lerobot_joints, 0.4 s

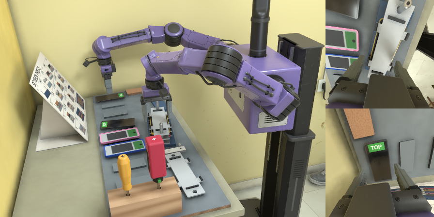R joints 115 30 46 48 -22 -101 -149, 651 -351 73, 0 0 -100, -15 99 0, 76. L joints 132 23 61 103 -28 -88 5, 448 50 98, 0 0 -100, -100 -8 0, 81. Torso joints 656. Base. Camera 514 1119 662, -7 -89 -45, -99 11 -6
{"right_j1.pos": 115.1, "right_j2.pos": 29.7, "right_j3.pos": 46.3, "right_j4.pos": 48.0, "right_j5.pos": -22.4, "right_j6.pos": -101.3, "right_j7.pos": -149.3, "right_grip.pos": 81, "left_j1.pos": 131.8, "left_j2.pos": 22.9, "left_j3.pos": 60.7, "left_j4.pos": 102.8, "left_j5.pos": -28.0, "left_j6.pos": -88.3, "left_j7.pos": 5.0, "left_grip.pos": 87, "t1.pos": 656.1, "forward.pos": 0.0, "left.pos": 0.0, "turn_left.pos": 0.0}

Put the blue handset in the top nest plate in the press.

{"right_j1.pos": 115.1, "right_j2.pos": 29.7, "right_j3.pos": 46.3, "right_j4.pos": 47.9, "right_j5.pos": -22.4, "right_j6.pos": -101.3, "right_j7.pos": -149.3, "right_grip.pos": 81, "left_j1.pos": 134.7, "left_j2.pos": 20.0, "left_j3.pos": 51.8, "left_j4.pos": 94.1, "left_j5.pos": -22.6, "left_j6.pos": -86.4, "left_j7.pos": 26.2, "left_grip.pos": 87, "t1.pos": 655.7, "forward.pos": 0.0, "left.pos": 0.0, "turn_left.pos": 0.0}
